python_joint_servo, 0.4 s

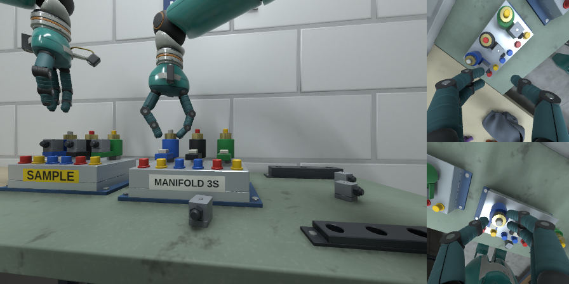R joints 148 16 -98 55 127 -87 131, 503 145 129, 0 1 -100, 41 -91 -1, 31, tips 0 -25 146, 12 23 146, -12 23 147. L joints 130 98 -76 96 -70 109 -110, 463 397 194, 1 0 -100, -77 -63 -1, 45, tips 0 31 145, 12 -31 147, -12 -31 146. Torso joints 370. Base. Head 6 0. Camera 183 9 105, 99 10 0, 10 -99 0
right.servo_j([2.581, 0.282, -1.706, 0.965, 2.215, -1.516, 2.287])
right.gripper.move(0.031)
right.move_thumb(0.000, -0.025, 0.146)
right.move_index(0.012, 0.023, 0.146)
right.move_middle(-0.012, 0.023, 0.147)
left.servo_j([2.271, 1.712, -1.331, 1.683, -1.218, 1.898, -1.918])
left.gripper.move(0.045)
left.move_thumb(0.000, 0.031, 0.145)
left.move_index(0.012, -0.031, 0.147)
left.move_middle(-0.012, -0.031, 0.146)
torso.move(0.370)
base.move(0.000, 0.000, 0.000)
head.move(0.103, 0.002)

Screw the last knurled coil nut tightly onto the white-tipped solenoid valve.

right.servo_j([2.520, 0.293, -1.580, 0.977, 2.092, -1.572, 1.400])
right.move_thumb(0.000, -0.025, 0.145)
right.move_index(0.012, 0.022, 0.146)
left.move_thumb(0.000, 0.032, 0.145)
left.move_middle(-0.012, -0.030, 0.146)
head.move(0.103, 0.000)
